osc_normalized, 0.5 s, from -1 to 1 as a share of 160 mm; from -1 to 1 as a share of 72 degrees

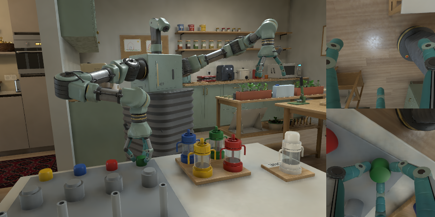R 340 -385 36, 0 0 -100, 46 89 0, 40, tips 0 -29 145, 23 14 144, -25 14 145. L 526 339 336, 0 0 -100, 0 -100 0, 142, tips 0 82 147, 71 -41 147, -71 -41 147. Base. Camera 1006 -870 373, -72 67 -17, 68 73 -4

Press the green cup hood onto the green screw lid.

[0.003, -0.001, -0.005, 0.000, 0.000, 0.000, 0.36, 0.000, 0.005, 0.003, 0.004, 0.004, 0.008, 0.002, -0.004, 0.008, 0.002, -0.001, -0.001, 0.000, 0.000, 0.000, -1.00, 0.000, 0.000, 0.000, 0.000, 0.000, 0.000, 0.000, 0.000, 0.000, 0.000, 0.000, 0.000]
